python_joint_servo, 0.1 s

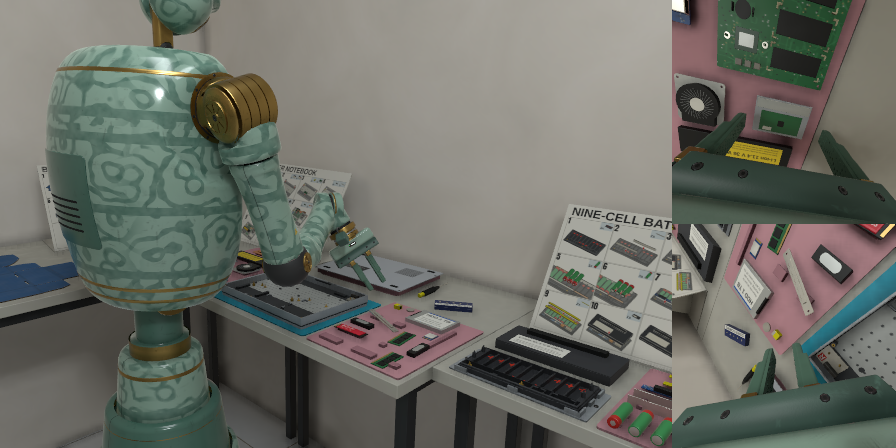R joints 19 2 -29 94 21 -133 14, 455 -206 67, 26 -51 -82, -74 44 -51, 25. L joints 63 64 -91 101 90 -76 64, 397 357 51, 0 0 -100, 0 100 0, 101. Torso joints 399. Base. Camera -538 -1045 506, 70 68 -22, 70 -71 1
right.servo_j([0.334, 0.030, -0.498, 1.648, 0.370, -2.322, 0.247])
right.gripper.move(0.025)
left.servo_j([1.097, 1.110, -1.586, 1.764, 1.576, -1.330, 1.114])
left.gripper.move(0.101)
torso.move(0.399)
base.move(0.000, 0.000, 0.000)

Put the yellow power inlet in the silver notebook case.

right.servo_j([0.337, -0.025, -0.429, 1.613, 0.329, -2.331, 0.344])
